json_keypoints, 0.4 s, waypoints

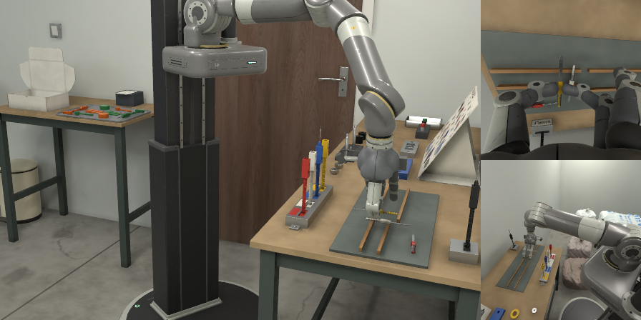R 706 93 55, -7 14 -99, -55 82 15, 4, tips 0 -16 158, 30 102 173, 0 11 160, -30 97 176. Base. Camera 1550 -913 556, -79 55 -28, 57 82 2
{"arm": {"points": [714.0, 76.2, 173.5, 712.5, 83.3, 53.2, 699.4, 102.8, 56.8], "thumb": [0.0, -16.0, 157.7], "index": [30.3, 102.2, 173.1], "middle": [0.0, 11.0, 159.6], "ring": [-30.3, 96.7, 175.7]}, "base": [0.0, 0.0, 0.000]}

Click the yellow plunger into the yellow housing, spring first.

{"arm": {"points": [707.7, 73.3, 216.1, 702.6, 97.3, 98.2, 695.8, 115.2, 103.8], "thumb": [0.0, -9.6, 154.3], "index": [30.3, 97.6, 175.4], "middle": [0.0, 0.4, 154.1], "ring": [-30.3, 95.0, 176.4]}}
